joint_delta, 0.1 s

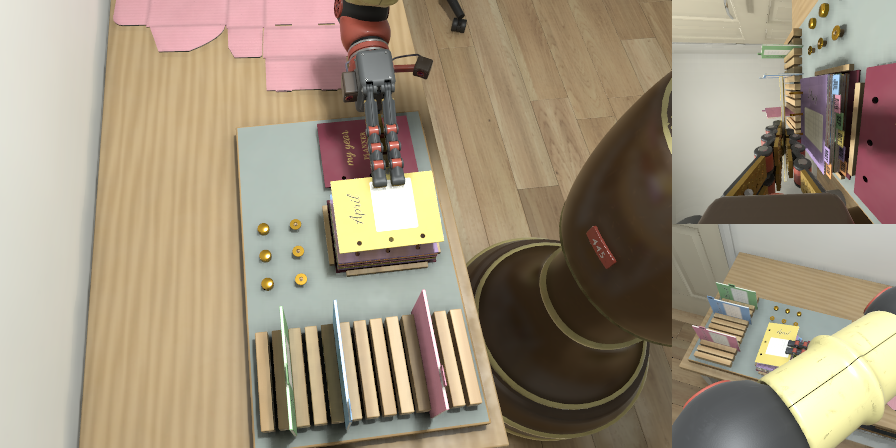R joints 49 56 30 74 50 91 -75, 471 -183 879, 18 96 -20, -3 -19 -98, 3. Torso joints 279. Base. Camera 670 167 1555, -14 -40 -91, -95 30 1

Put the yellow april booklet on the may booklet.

R500507500495503498499497 B500500500
